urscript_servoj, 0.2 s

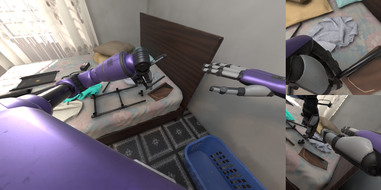R joints 112 69 -94 122 104 -29 -14, 736 -222 274, 20 35 -91, 46 79 40, 86, tips 120 153 151, 60 256 163, 10 275 171, -40 259 163, -86 217 143. L joints 77 37 -57 118 41 -112 118, 798 238 144, 13 -32 -94, -60 -78 19, 10, tips 26 -64 218, 42 -99 219, 11 -101 219, -17 -75 98, -39 -74 89. Torso joints 144. Camera 218 33 671, 63 29 -72, 41 -91 -1
servoj([1.9608, 1.1959, -1.6349, 2.1233, 1.8187, -0.5145, -0.2476]) # right
rq_move(124) # right
set_thumb([0.120, 0.153, 0.151]) # right
set_index([0.060, 0.256, 0.163]) # right
set_middle([0.010, 0.275, 0.171]) # right
set_ring([-0.040, 0.259, 0.163]) # right
set_little([-0.086, 0.217, 0.143]) # right
servoj([1.3497, 0.6391, -0.9949, 2.0643, 0.7129, -1.9569, 2.0618]) # left
rq_move(240) # left
set_thumb([0.026, -0.064, 0.218]) # left
set_index([0.042, -0.099, 0.219]) # left
set_middle([0.011, -0.101, 0.219]) # left
set_ring([-0.017, -0.075, 0.098]) # left
set_little([-0.039, -0.074, 0.089]) # left
set_torso([0.144])

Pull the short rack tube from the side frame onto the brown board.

servoj([1.9623, 1.1967, -1.6328, 2.1243, 1.8226, -0.5164, -0.2495]) # right
set_thumb([0.120, 0.153, 0.152]) # right
set_index([0.060, 0.256, 0.162]) # right
set_little([-0.087, 0.217, 0.143]) # right
servoj([1.4731, 0.5286, -1.1510, 1.9173, 0.7280, -2.0238, 2.1173]) # left
rq_move(255) # left
set_thumb([0.031, -0.088, 0.211]) # left
set_index([0.039, -0.085, 0.214]) # left
set_middle([0.010, -0.091, 0.214]) # left
set_ring([-0.017, -0.076, 0.097]) # left
set_little([-0.038, -0.074, 0.089]) # left
set_torso([0.143])
